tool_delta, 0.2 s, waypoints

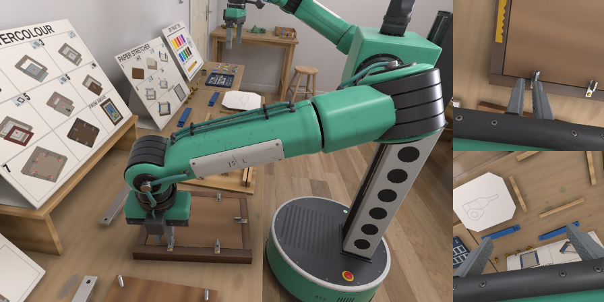R 44 206 1102, 0 100 0, -33 0 -94, 110. L -96 456 374, 1 99 16, 100 -1 0, 13. Base. Camera 1316, 4 54 84, 100 -7 0

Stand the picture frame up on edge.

R500500500500500500500 L496504498500523499506 B500500500
